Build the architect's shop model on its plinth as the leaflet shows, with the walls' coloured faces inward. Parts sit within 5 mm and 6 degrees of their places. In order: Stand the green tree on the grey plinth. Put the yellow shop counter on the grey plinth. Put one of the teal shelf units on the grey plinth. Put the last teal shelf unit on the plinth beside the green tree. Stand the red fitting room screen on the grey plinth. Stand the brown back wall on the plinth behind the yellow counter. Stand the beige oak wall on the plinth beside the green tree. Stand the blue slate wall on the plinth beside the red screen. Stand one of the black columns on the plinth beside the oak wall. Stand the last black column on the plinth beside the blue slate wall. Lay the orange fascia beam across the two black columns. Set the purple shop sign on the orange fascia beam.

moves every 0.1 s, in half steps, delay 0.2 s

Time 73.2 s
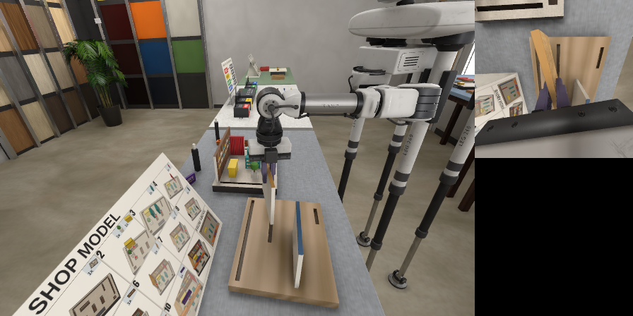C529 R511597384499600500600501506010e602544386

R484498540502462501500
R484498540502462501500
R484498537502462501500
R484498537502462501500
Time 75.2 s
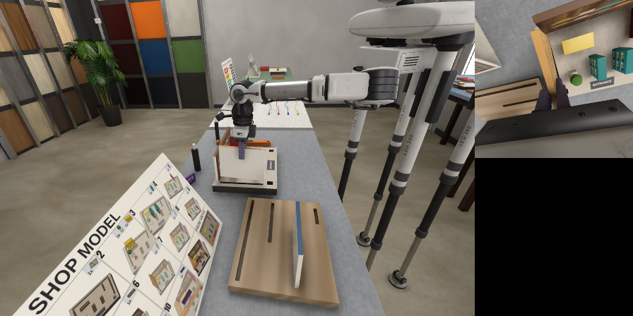C529 R493600425494600501519500598010e582536395

hold
R500500500
hold
hold
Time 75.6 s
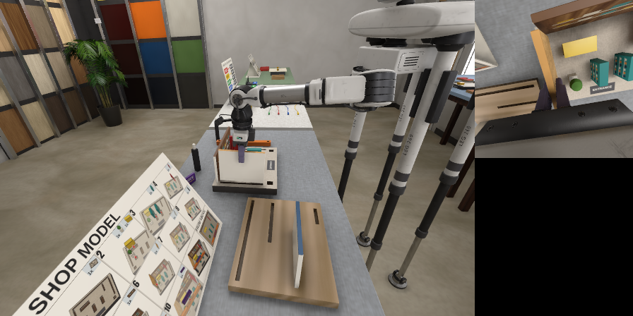C529 R492604426495600500516500599010e581537395

R498500499
R496502499
R494504501
R497506501
R498508499
R500508500
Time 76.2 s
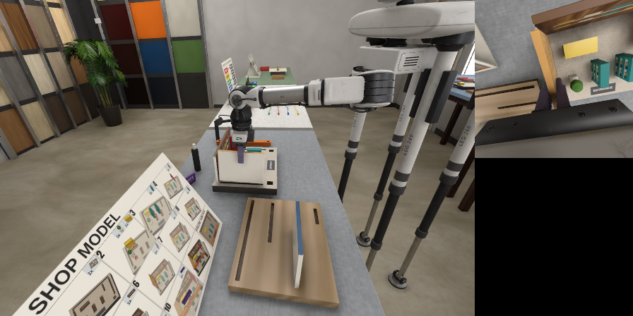C529 R491604426495600500516500599010e580537395

R502508501
R504506501
R506506499
R504504498
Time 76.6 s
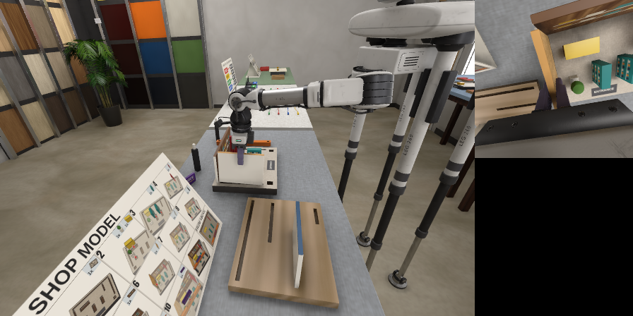C529 R491606426495600500516501599010e580538395

R500506500
R499508502499500494500
R496510502
R494510501499500494500
